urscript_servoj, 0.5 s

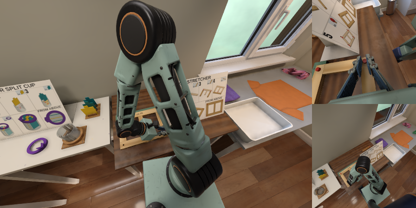R joints -22 34 29 142 -58 65 2, 262 22 48, 15 -72 -68, -98 -21 0, 16. Torso joints 361. Base. Camera -4 123 642, 63 -10 -77, -16 -99 0
servoj([-0.3918, 0.5910, 0.5060, 2.4759, -1.0038, 1.1274, 0.0432])
rq_move(225)
set_torso([0.361])
set_base([0.000, 0.000, 0.0000])

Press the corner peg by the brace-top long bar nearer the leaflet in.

servoj([-0.3850, 0.5646, 0.5156, 2.4794, -0.9862, 1.1343, 0.0218])
rq_move(211)
